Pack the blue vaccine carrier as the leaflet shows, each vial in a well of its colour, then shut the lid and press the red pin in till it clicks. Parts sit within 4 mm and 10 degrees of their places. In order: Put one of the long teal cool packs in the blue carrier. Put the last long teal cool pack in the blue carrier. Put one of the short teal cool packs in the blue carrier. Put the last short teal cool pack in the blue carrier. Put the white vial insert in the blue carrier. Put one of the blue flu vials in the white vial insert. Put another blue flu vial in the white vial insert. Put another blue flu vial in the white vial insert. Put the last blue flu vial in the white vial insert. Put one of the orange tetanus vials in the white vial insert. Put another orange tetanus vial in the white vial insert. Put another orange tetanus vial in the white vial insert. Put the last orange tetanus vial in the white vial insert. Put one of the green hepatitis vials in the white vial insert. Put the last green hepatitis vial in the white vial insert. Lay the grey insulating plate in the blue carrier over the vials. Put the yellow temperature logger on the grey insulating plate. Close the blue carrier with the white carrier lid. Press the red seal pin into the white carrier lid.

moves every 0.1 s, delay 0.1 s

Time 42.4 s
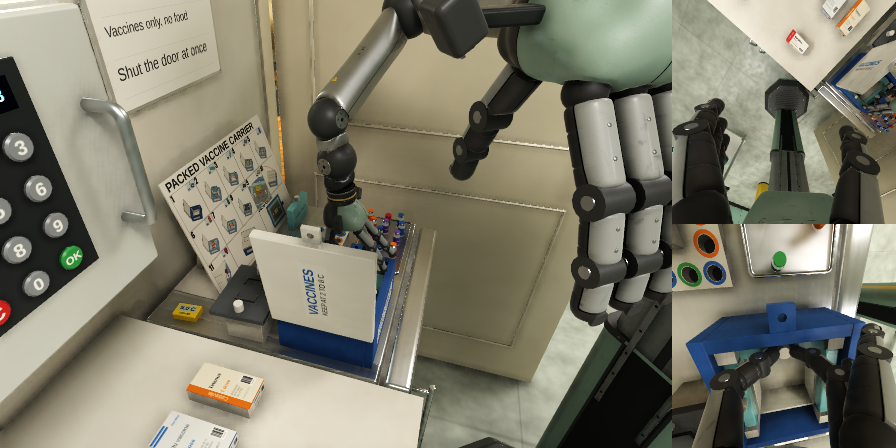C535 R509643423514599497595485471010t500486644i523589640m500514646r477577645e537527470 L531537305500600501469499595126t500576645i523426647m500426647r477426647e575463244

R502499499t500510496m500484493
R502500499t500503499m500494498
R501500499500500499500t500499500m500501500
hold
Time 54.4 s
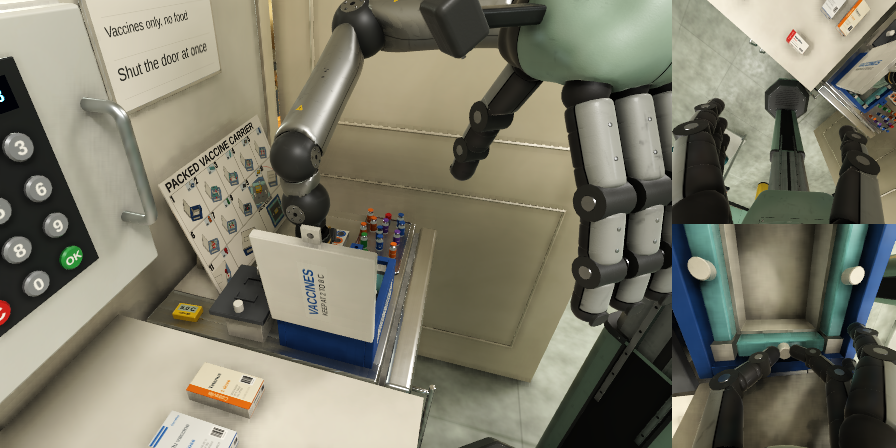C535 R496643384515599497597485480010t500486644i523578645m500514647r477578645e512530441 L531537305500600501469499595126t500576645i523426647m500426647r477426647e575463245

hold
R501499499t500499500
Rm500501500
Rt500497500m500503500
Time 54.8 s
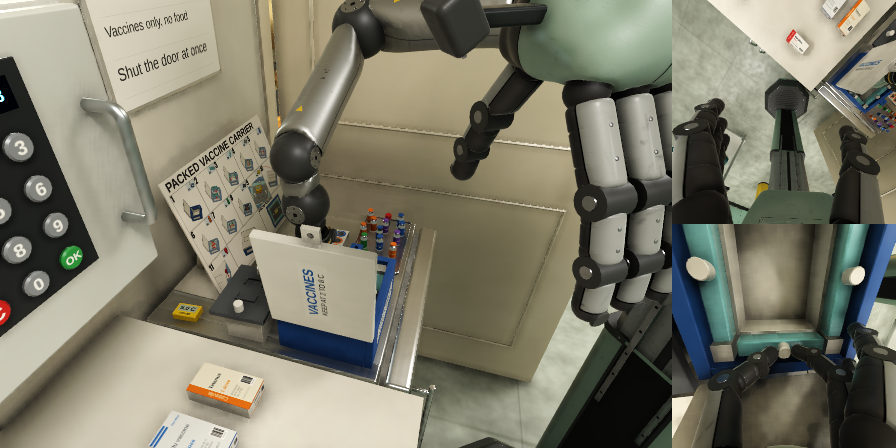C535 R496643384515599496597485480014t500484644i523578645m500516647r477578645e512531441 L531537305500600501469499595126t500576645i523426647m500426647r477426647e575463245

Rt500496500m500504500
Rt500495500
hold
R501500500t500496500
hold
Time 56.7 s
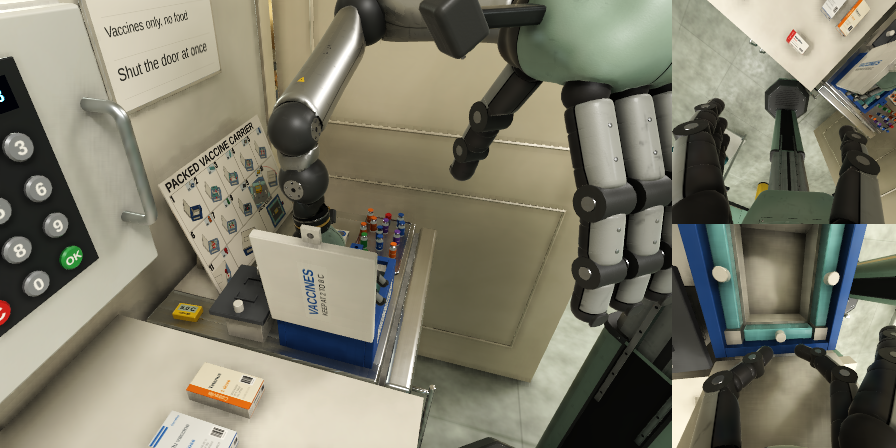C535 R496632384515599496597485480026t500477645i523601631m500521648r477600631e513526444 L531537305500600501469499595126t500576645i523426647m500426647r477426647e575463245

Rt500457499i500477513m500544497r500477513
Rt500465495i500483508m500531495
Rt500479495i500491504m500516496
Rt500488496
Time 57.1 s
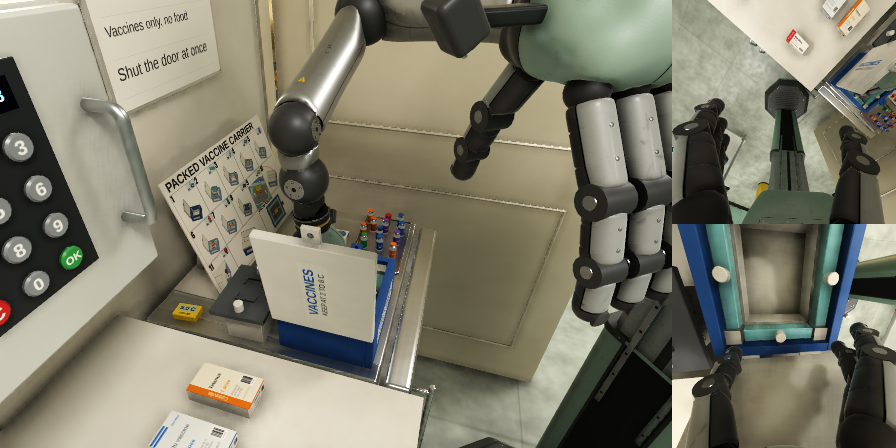C535 R496632384515599496597485480115t500435648i523577645m500568648r477577645e513526444 L531537305500600501469499595126t500576645i523426647m500426647r477426647e575463245

Rt500495498
R502497500t500500499i500498500m500499499r500497500
R501489502t500504500i500494500m500495500r500494500
R500482508t500507500i500492500m500492500r500492500
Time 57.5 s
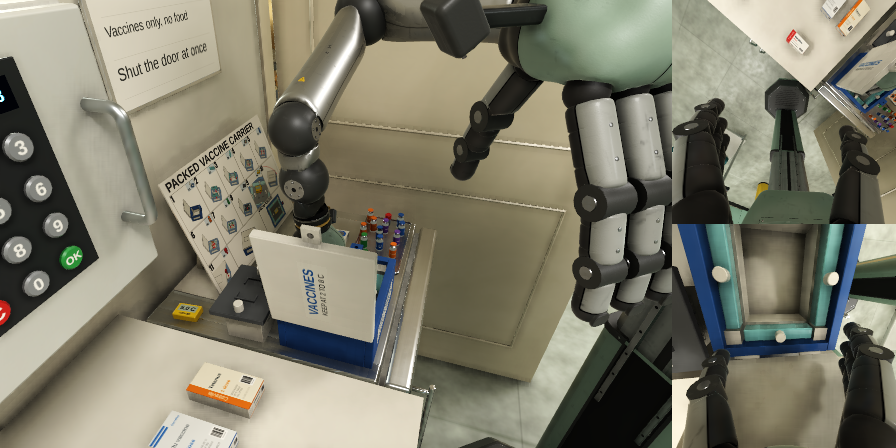C535 R496632384515599496597485480126t500426645i523574647m500573647r477574647e513526444 L531537305500600501469499595126t500576645i523426647m500426647r477426647e575463245

R500489528501501501500t500510500i500490500m500490500r500490500
R500501548501502501500t500510500i500490500m500490500r500490500e519495529
R500509559501502501500t500508500i500490500m500490500r500490500
R499511560500502502500t500506500i500490500m500489500r500490500
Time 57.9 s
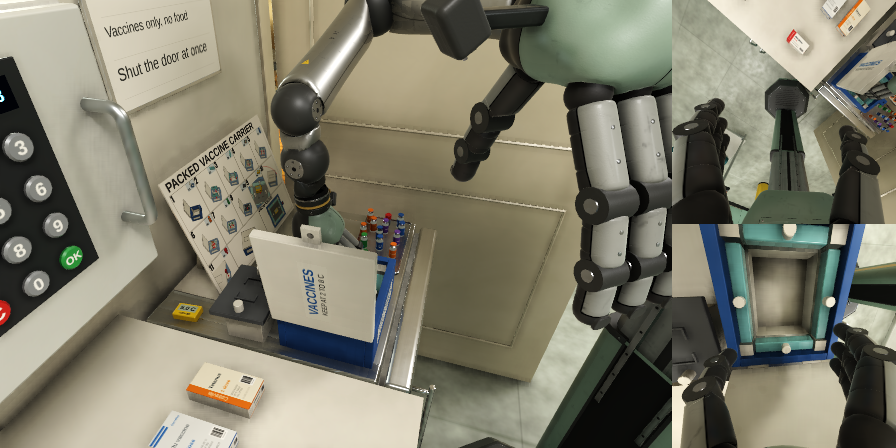C535 R496629396514599497596485478108t500436645i523562647m500561647r477562647e519523453 L531537305500600501469499595126t500576645i523426647m500426647r477426647e575463245

R499512560t500506500i500489500m500489500r500489500
R498512560501502502500t500507499i500489500m500489500r500488500
R498512559t500507499i500489500m500489500r500488500
R499511559501502502500t500508499i500489500m500489500r500488500
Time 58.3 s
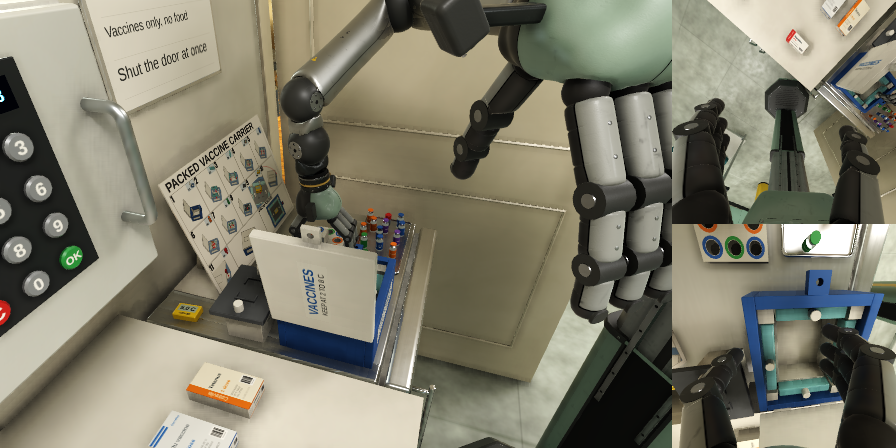C535 R495634423512599497596488475087t500443646i523549647m500548647r477549647e532524467 L531537306500600501469499595126t500576645i523426647m500426647r477426647e575463244

R499510560501502502500t500509500i500489500m500488500r500489500
R500511560501502502500t500510500i500489500m500488500r500489500
R499513558501502502500t500510500i500488500m500488500r500489500
R500516552501502502500t500510500i500488500m500488500r500488500
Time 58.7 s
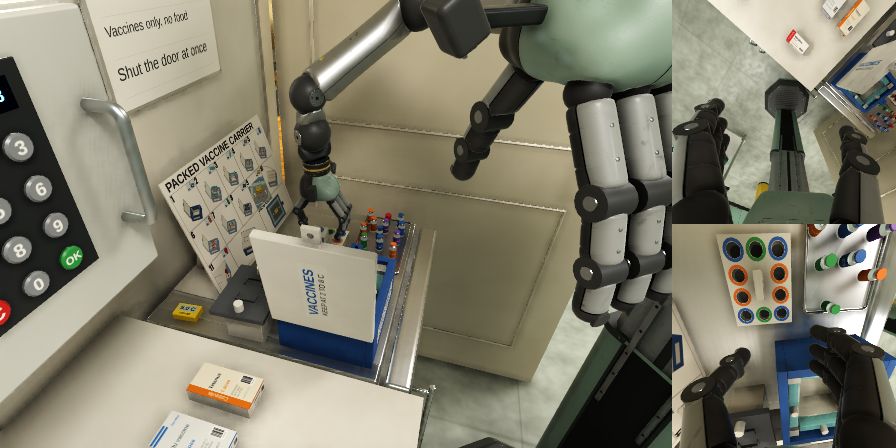C535 R494640449510599497596490473065t500452645i523536647m500535647r477535647e543524475 L531537305500600501469499595126t500576645i523426647m500426647r477426647e575463244

R500519532t500510500i500489500m500494500r500489500
R501520513t500511500i500494500m500494500r500495500e490504494
R501512502501500500500t500512500i500496500m500496500r500496500
Rt500512500
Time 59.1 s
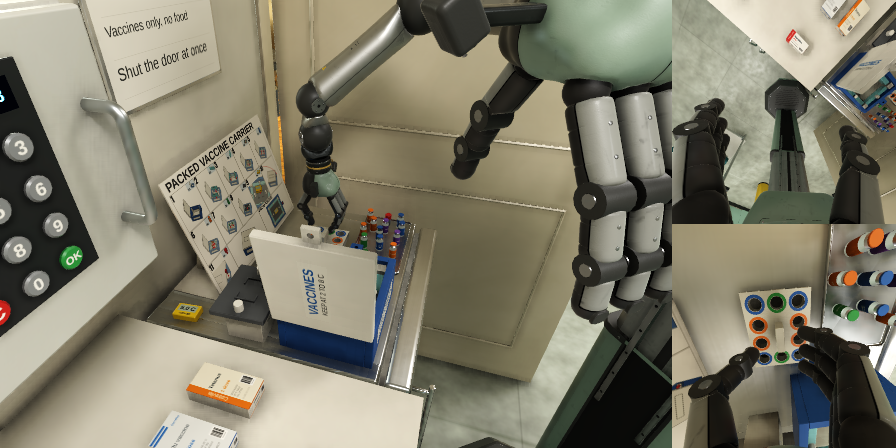C535 R494648465509600497595491471043t500463645i523523647m500524647r477523647e543526475 L531537306500600501469499595126t500576645i523426647m500426647r477426647e575463244

Rt500501500i500498500
Rt500505498i500496499m500496499r500496499
Rt500503500i500499500m500499500r500499500
R501499499t500505500
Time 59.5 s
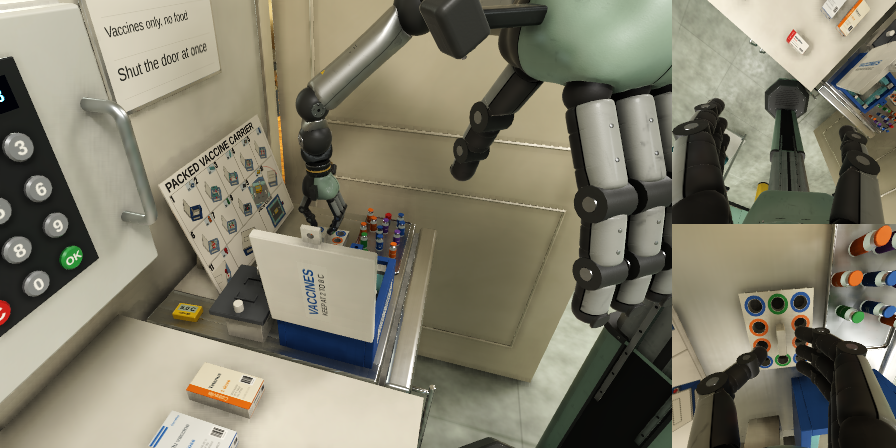C535 R494649465508600498595491471032t500471645i523521647m500521647r477521647e543526474 L531537305500600501469499595126t500576645i523426647m500426647r477426647e575463244

Rt500504500i500501500m500501500r500501500
R500499498i500499499m500499499r500499499
Rt500502500i500501500m500501500r500501500
hold
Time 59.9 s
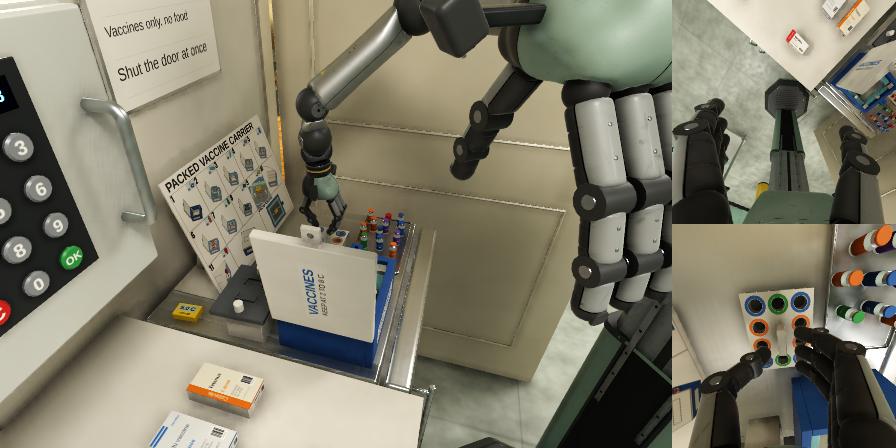C535 R494649465508600498595491471026t500476645i523520646m500520646r477520646e542526474 L531537305500600501469499595126t500576645i523426647m500426647r477426647e575463244

hold
hold
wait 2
R502505499
R502512499
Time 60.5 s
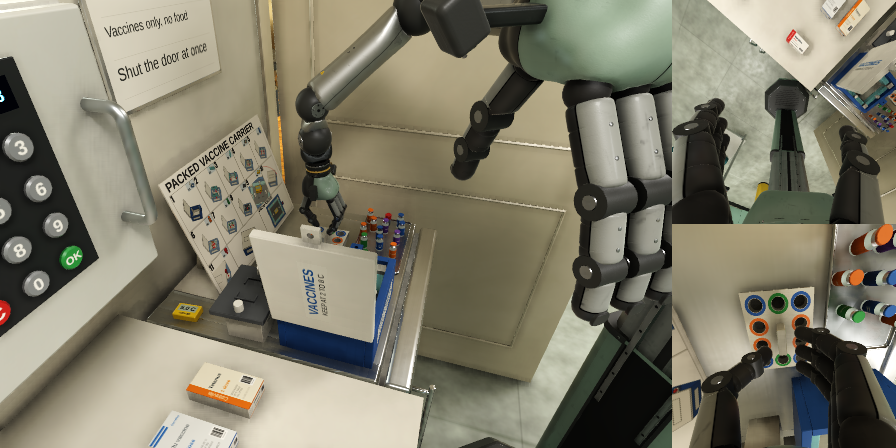C535 R494649465508600498595491471026t500477645i523521647m500521647r477521646e542526474 L531537305500600501469499595126t500576645i523426647m500426647r477426647e575463244

R502515499
R502513500t500501500i500498500m500498500r500499500
R501507499t500504500i500495500m500495500r500495500
R501502500500501500500i500495500
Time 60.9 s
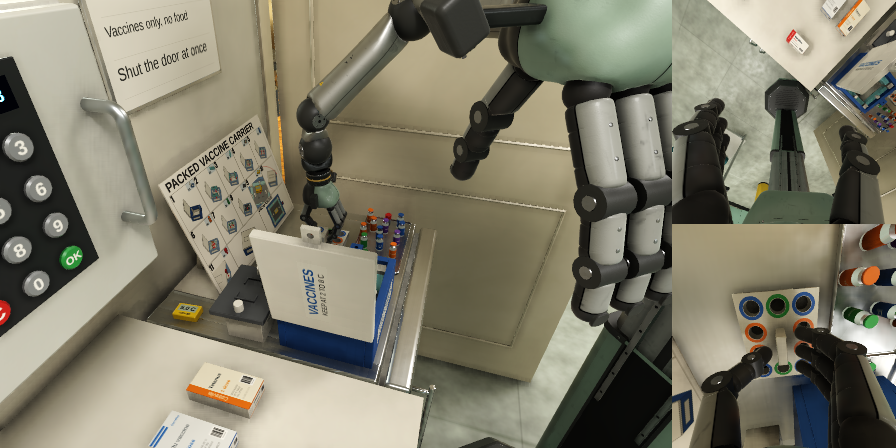C535 R494655465509600498595491471026t500477645i523521647m500521647r477521646e539529472 L531537305500600501469499595126t500576645i523426647m500426647r477426647e575463244

Rt500504500i500495500m500495500r500495500
Rt500504500i500495500m500495500r500495500
Rt500504500i500495500m500495500r500495500
Rt500504500i500495500m500495500r500495500
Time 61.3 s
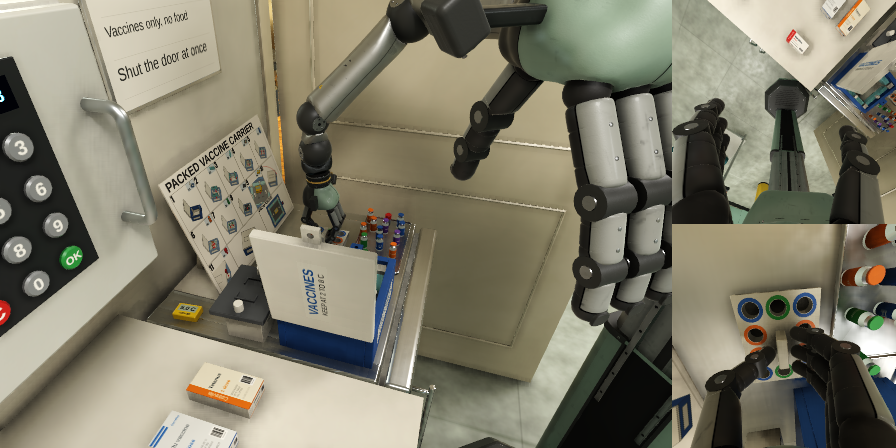C535 R494656465509600498595491470015t500482645i523515647m500515647r477515647e539529472 L531537305500600501469499595126t500576645i523426647m500426647r477426647e575463244

Rt500504500i500494500m500495500r500495500
Rt500499500i500494500m500495500r500495500
Rt500501500i500499500m500499500r500499500
Rt500513495i500494497m500494497r500495497
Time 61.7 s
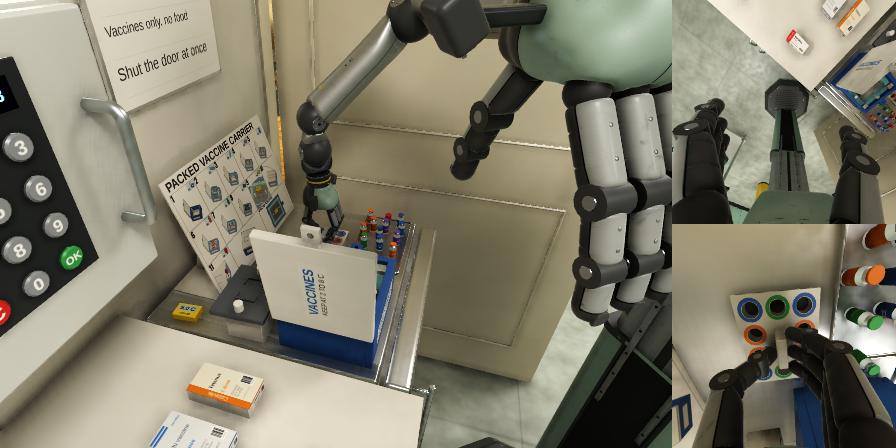C535 R494656465509600498595491470009t500484645i523510647m500511647r477510647e539529472 L531537305500600501469499595126t500576645i523426647m500426647r477426647e575463244

R501497499t500525487i500489494m500489494r500490494
R501490499t500532481i500484492m500484492r500485492
R501479500t500530482r500485493
R501467500t500529483m500483492
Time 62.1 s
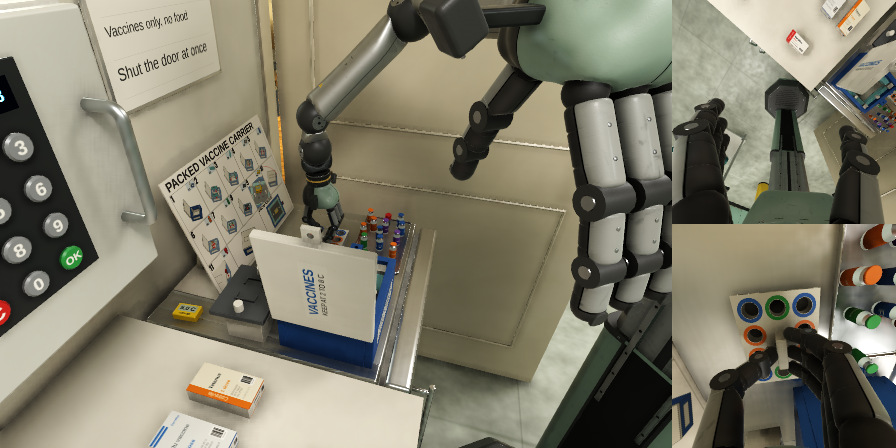C535 R494655465509600498595491470006t500486644i523508646m500510646r477509646e540528472 L531537305500600501469499595126t500576645i523426647m500426647r477426647e575463244

R502458499
R503454494t500528484
R504456485
R505468470
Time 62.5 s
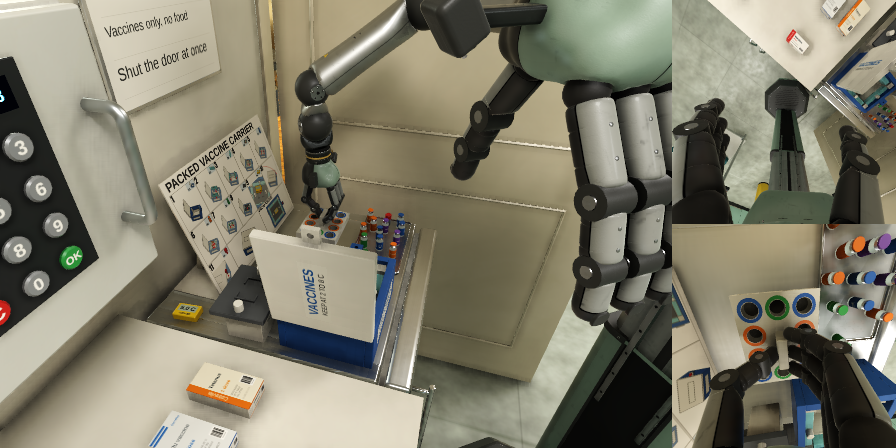C535 R495638464508600498595491470005t500486644i523508646m500510646r477509646e548524478 L531537305500600501469499595126t500576645i523426647m500426647r477426647e575463244

R507481455
R509491447
R510496443e480497490
R510499442
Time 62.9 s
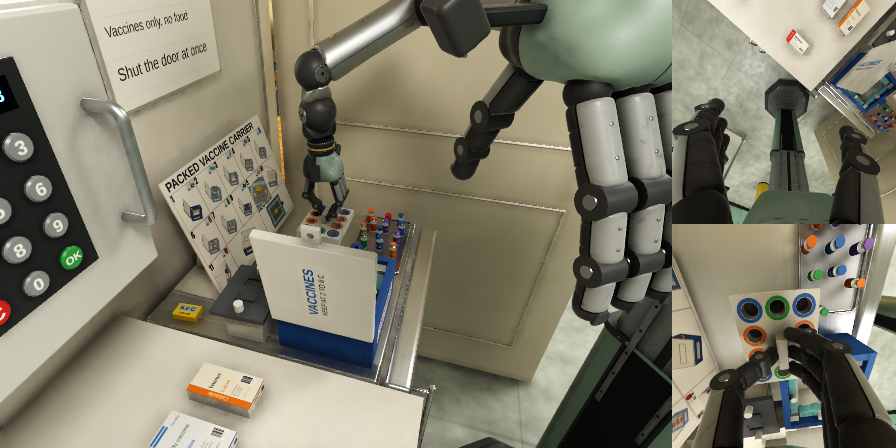C535 R497629446508600498595491470005t500486644i523508646m500510646r477509646e548522478 L531537305500600501469499595126t500576645i523426647m500426647r477426647e575463244

R510498443
R512499443
R511499444
R510506449e469501474
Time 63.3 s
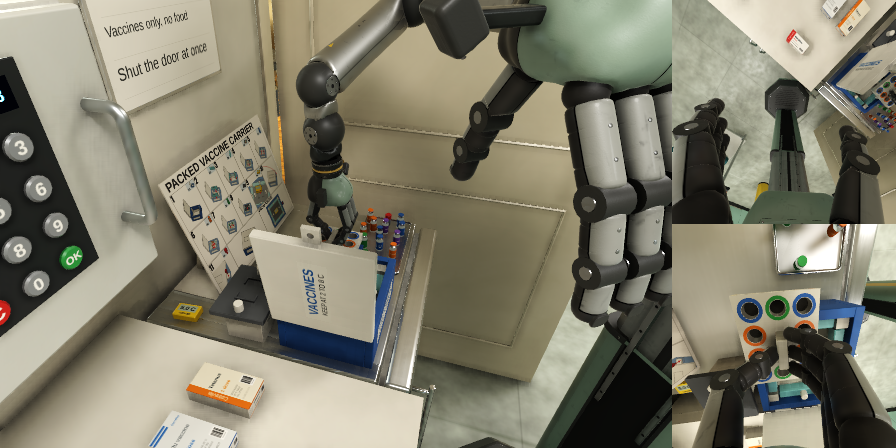C535 R500629422509600499595491470005t500486644i523508646m500510646r477509646e537522471 L531537305500600501469499595126t500576645i523426647m500426647r477426647e575463244

R508514457
R506518474
R504518490
R502510499
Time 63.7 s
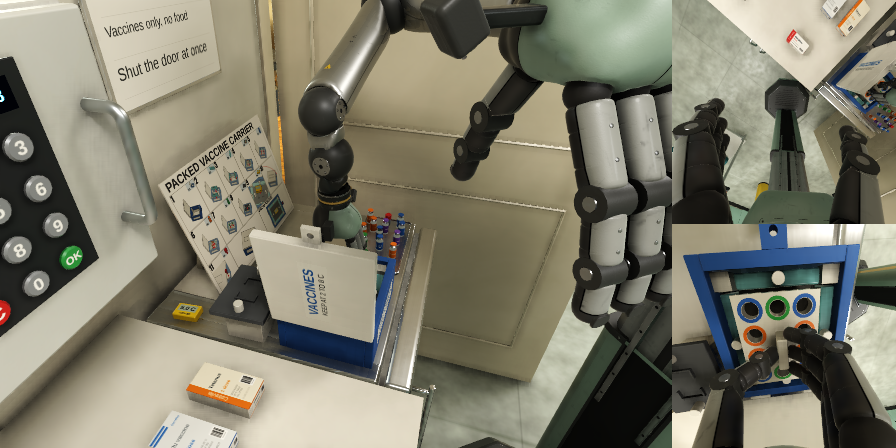C535 R503634404509600499595491470005t500486644i523508646m500510646r477509646e525524460 L531537305500600501469499595126t500576645i523426647m500426647r477426647e575463245

R502502501499500501500
R502499500
hold
hold
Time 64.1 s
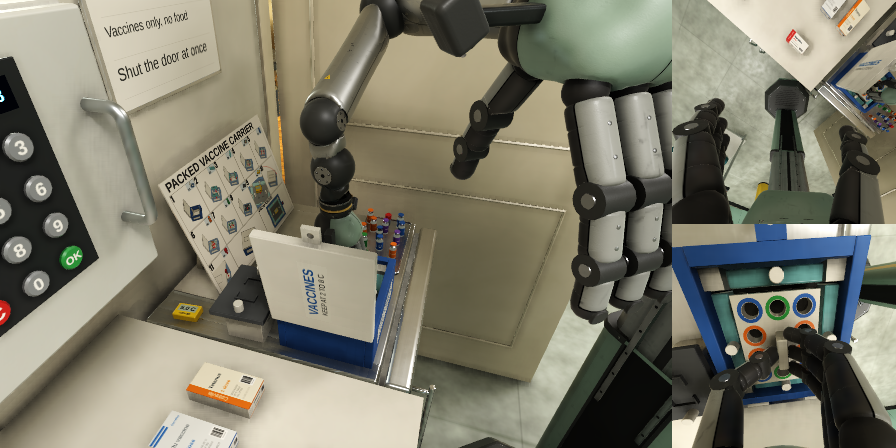C535 R503637404508600498595492470005t500486644i523508646m500510646r477509646e525526460 L531537306500600501469499595126t500576645i523426647m500426647r477426647e575463245

hold
hold
hold
hold
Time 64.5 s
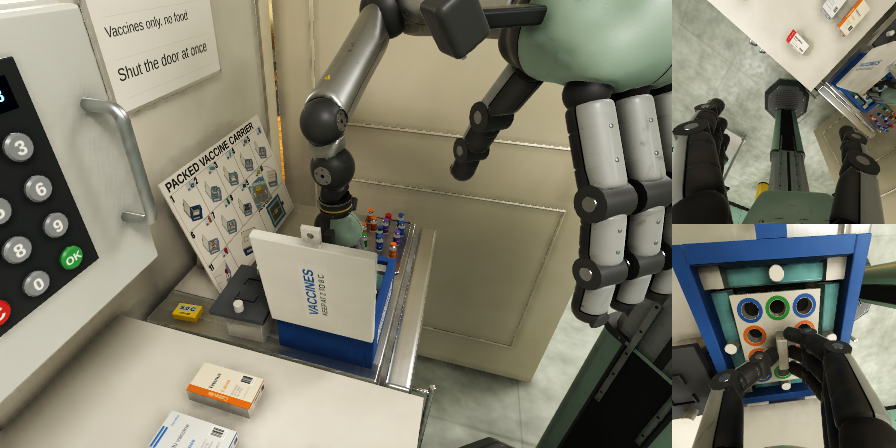C535 R503637403508600498595492470005t500486644i523508646m500510646r477509646e525526460 L531537305500600501469499595126t500576645i523426647m500426647r477426647e575463244

hold
hold
hold
hold
R501501500500500498500
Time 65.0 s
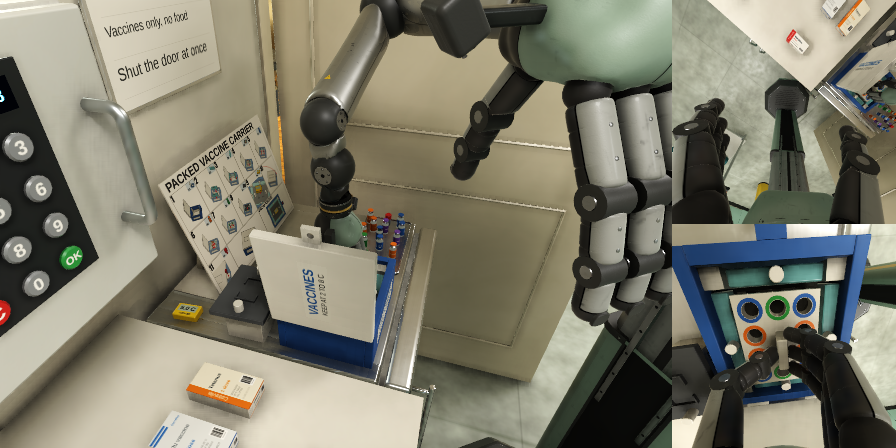C535 R503637403508600498595492470005t500486644i523508646m500510646r477509646e525526460 L531537305500600501469499595126t500576645i523426647m500426647r477426647e575463245

R501503499500500496500
R502504499i500484492
R501505499
R502506499
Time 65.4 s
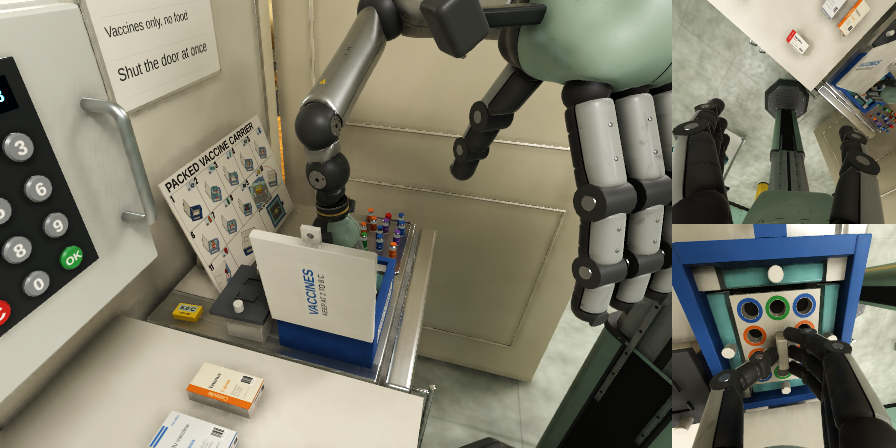C535 R503639403512599498595488470005t500486644i523508646m500510646r477509646e524526458 L531537305500600501469499595126t500576645i523426647m500426647r477426647e575463245

R502507500
R502512500
R501518499
R501519499
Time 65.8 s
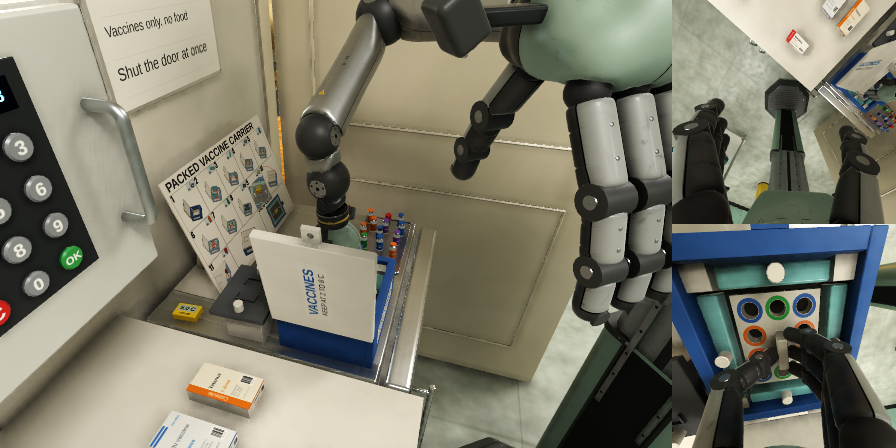C535 R503644403512599498595488470005t500486644i523508646m500510646r477509646e523528457 L531537305500600501469499595126t500576645i523426647m500426647r477426647e575463245

R501518499500500500500
R502514499
R502509499
R501504500
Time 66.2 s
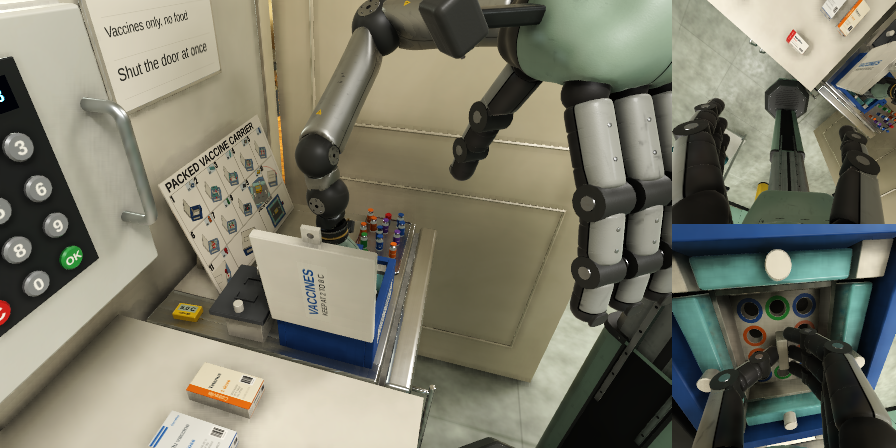C535 R503652403512599498595488470005t500486644i523508646m500510646r477509646e521532455 L531537305500600501469499595126t500576645i523426647m500426647r477426647e575463245

hold
hold
R502499499t500522489i500488494m500487494r500489496
R501500499t500508497i500496498m500495498r500496499
Rt500499500i500501500m500501500r500500499
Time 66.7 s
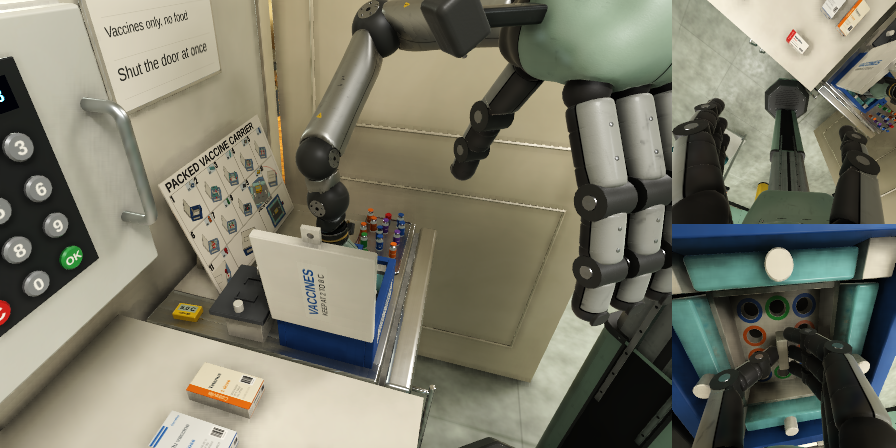C535 R503653404512599498595488470006t500486644i523509646m500510646r477510646e521533454 L531537305500600501469499595126t500576645i523426647m500426647r477426647e575463245

Rr500500499
Rt500499500r500500499
Ri500501500m500501500r500501500
Rt500498500i500503500m500503500r500503500
Rt500497500
hold
R502498499
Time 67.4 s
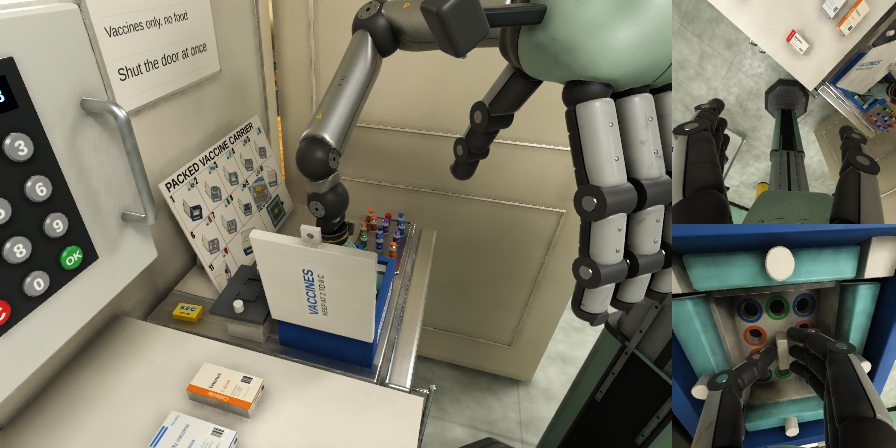C535 R503653404512599498595488470013t500483644i523512647m500514647r477513646e521533454 L531537305500600501469499595126t500576645i523426647m500426647r477426647e575463245

R502490499
R501479500
R500466500i500501500m500501500r500501500e503483507
R502458500i500504500m500502500r500502500e504479508
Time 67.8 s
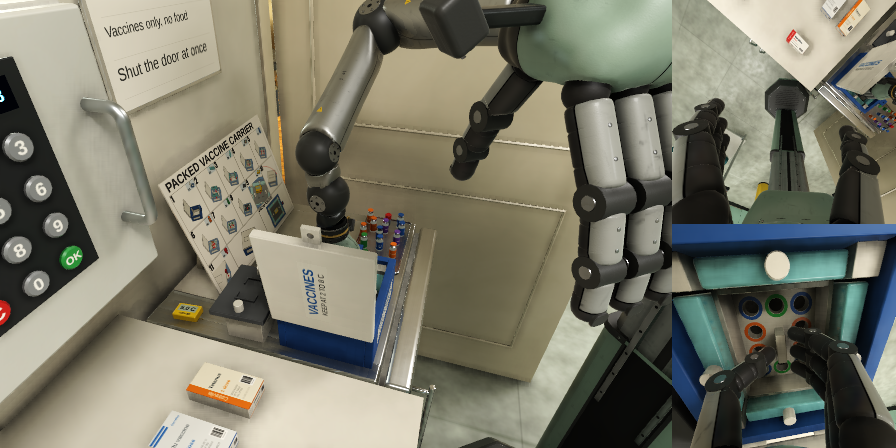C535 R503649403512599498595488470015t500481644i523513647m500515647r477514646e522531456 L531537305500600501469499595126t500576645i523426647m500426647r477426647e575463245

R502462500
R501471500t500501501r500502501
R501484500t500500501m500501500
hold
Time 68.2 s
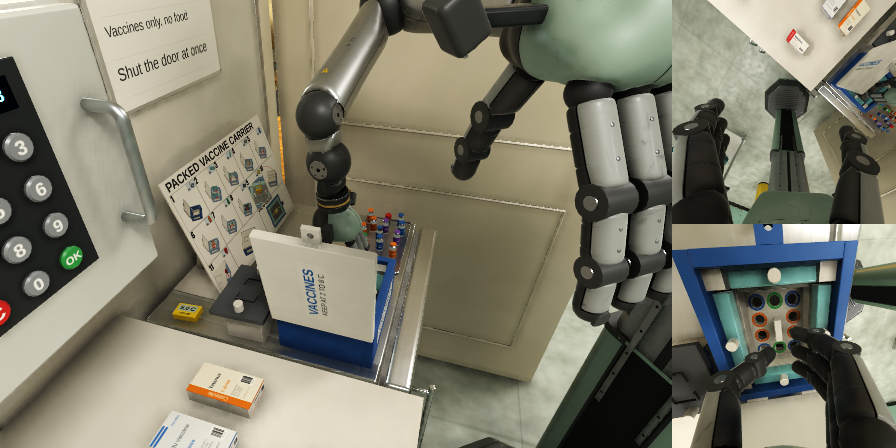C535 R504633404512599498595488470017t500481644i523517647m500516647r477516646e525524460 L531537305500600501469499595126t500576645i523426647m500426647r477426647e575463244

hold
hold
hold
Rt500493502i500511503m500507502r500511503
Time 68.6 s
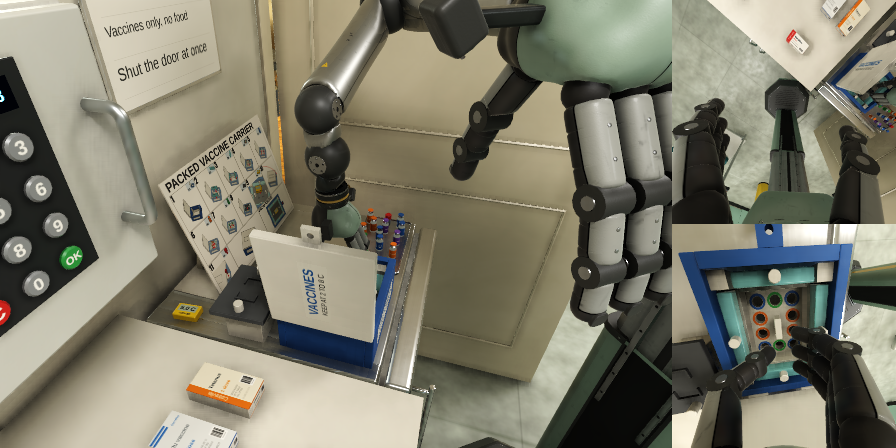C535 R503632403512599498595488470018t500481645i523517647m500517647r477517647e525523460 L531537305500600501469499595126t500576645i523426647m500426647r477426647e575463244

Rt500476506i500530505m500525505r500531505
Rt500459504i500567493m500543503r500567493
Rt500453498i500571482m500547497r500570482
Rt500465495i500551479m500534494r500547482
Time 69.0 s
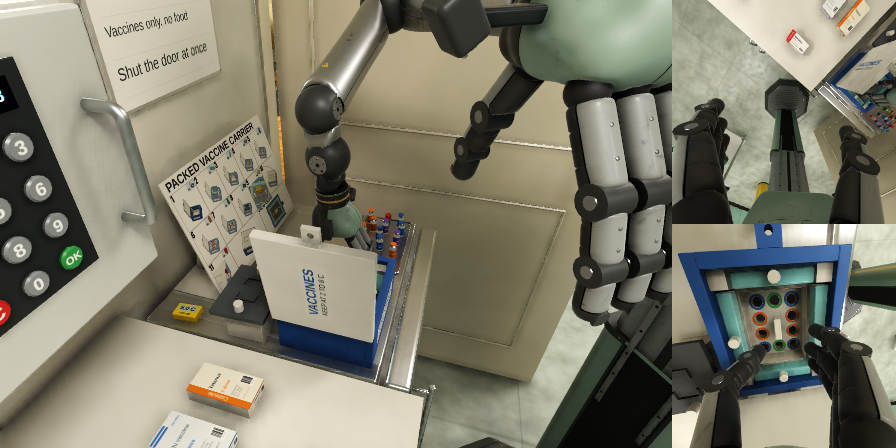C535 R503632403512599498595488470060t500462651i523549652m500540652r477549652e525523460 L531537305500600501469499595126t500576645i523426647m500426647r477426647e575463244

Rt500479495m500518495
Rt500488496i500510492r500511492
hold
R501498500t500498499m500498500r500506495
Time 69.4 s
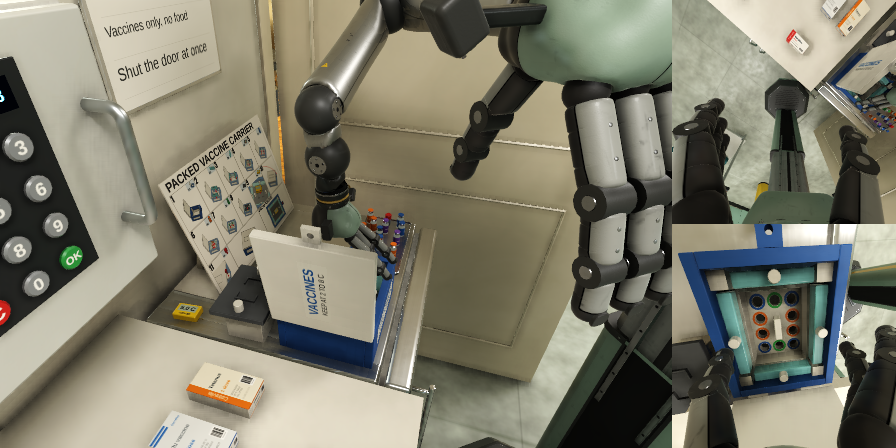C535 R503632403512599498595488470126t500428646i523599632m500573647r477597634e525523460 L531537305500600501469499595126t500576645i523426647m500426647r477426647e575463244

R502490502t500503499i500501499m500495500r500502498
R504483506500502500500t500507500m500492500
R511489522500508500500t500509500m500490500
R519501540500515500500t500510500m500490500
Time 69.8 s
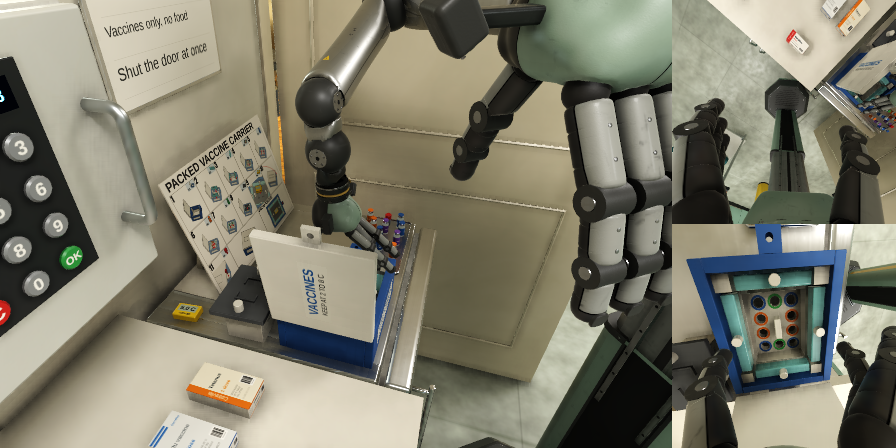C535 R504629405512599497594488469120t500430645i523602629m500568647r477602629e527522462 L531537305500600501469499595126t500576645i523426647m500426647r477426647e575463244

R524510550500518499500t500509500m500489500
R525513554499519499500t500507499m500489500
R525514554499519499500t500506499m500489500
R524514552500519500500t500506499m500489500
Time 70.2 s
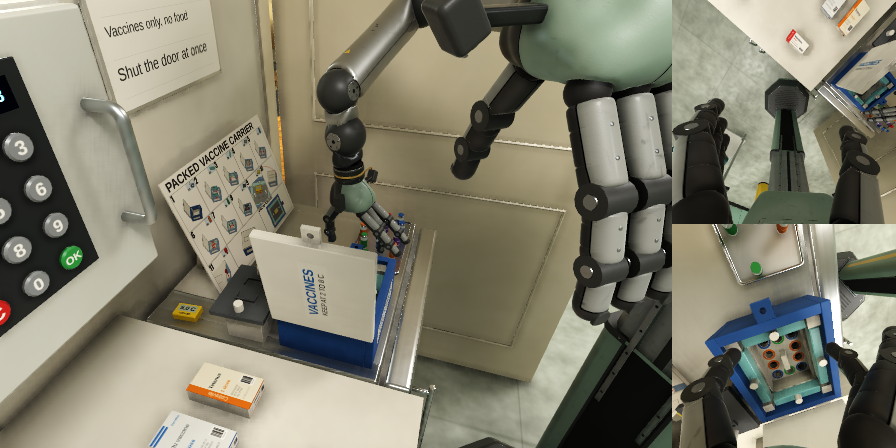C535 R513632425512599494583486446096t500440646i523603629m500554647r477603629e546523477 L531537306500600501469499595126t500576645i523426647m500426647r477426647e575463244

R525514553500520500500t500507500m500489500
R524514552499519500500t500508500m500488500e545499514
R524516551499518500500t500509500m500488500e539501510
R522518546500517500500t500509500m500488500e529501506
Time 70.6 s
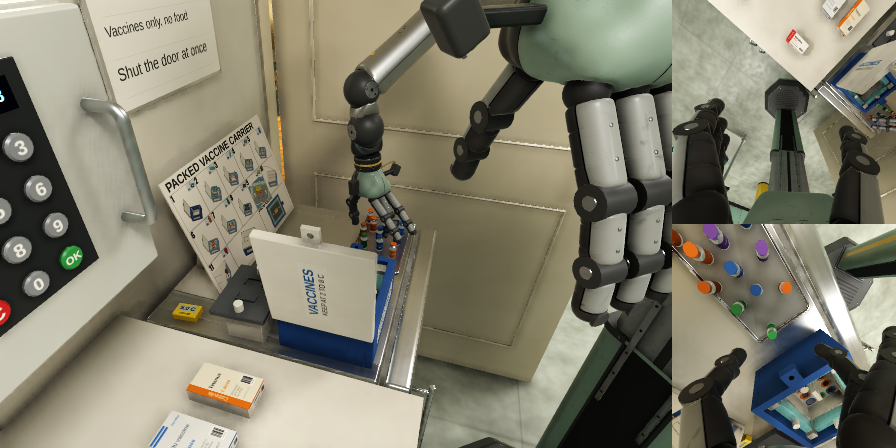C535 R524639448510599489564485425076t500447645i523603629m500541647r477603629e567522485 L531537305500600501469499595126t500576645i523426647m500426647r477426647e575463244

R515520530500511500500t500509500m500488500
R507521512t500509500m500488500
R502513502500501500500t500509500m500493500
Rt500510500m500495500
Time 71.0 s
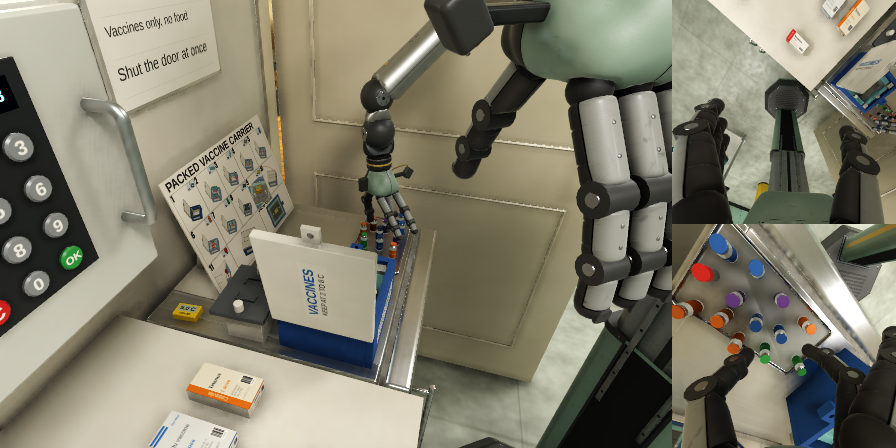C535 R531648462509599487551484415052t500457645i523603629m500527647r477603629e573522487 L532537306500600501469499595126t500576645i523426647m500426647r477426647e575463244

Rt500511500m500496500
Rt500512500
Rt500512500
Rt500504499i500499501m500493498
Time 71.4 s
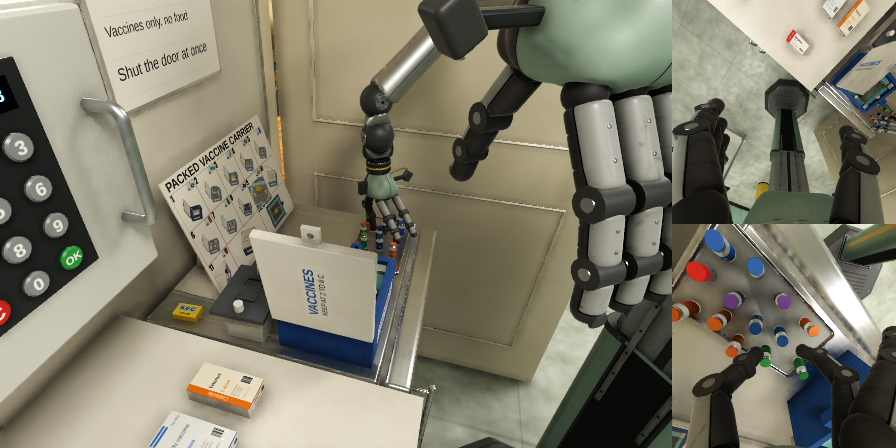C535 R530649462509599487550484415035t500468645i523603629m500521647r477603629e573523487 L531537305500600501469499595126t500576645i523426647m500426647r477426647e575463244

Rt500501500i500500501m500499500
Rt500503500m500501500
Rt500504499m500496499
R501499499t500514496i500497503m500482493r500495504
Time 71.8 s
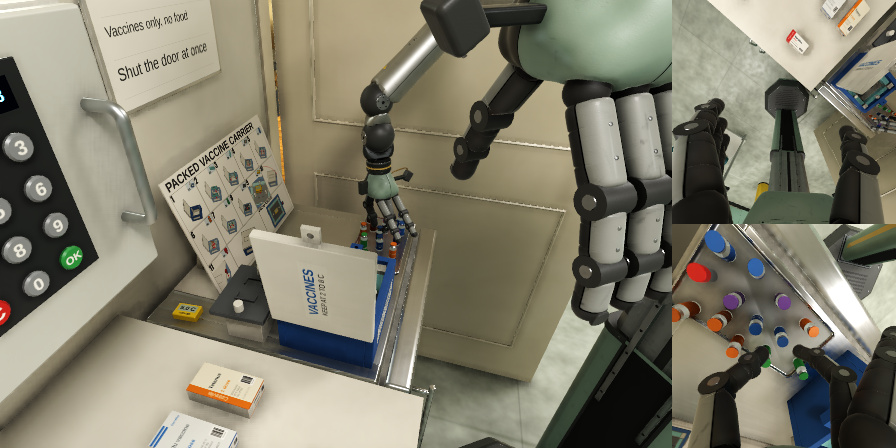C535 R530649462509599487550484415027t500474645i523603629m500518646r477603629e573523487 L531537305500600501469499595126t500576645i523426647m500426647r477426647e575463244

Rt500502500i500501499m500502500r500501500
Rt500500501r500501499
hold
R502504498
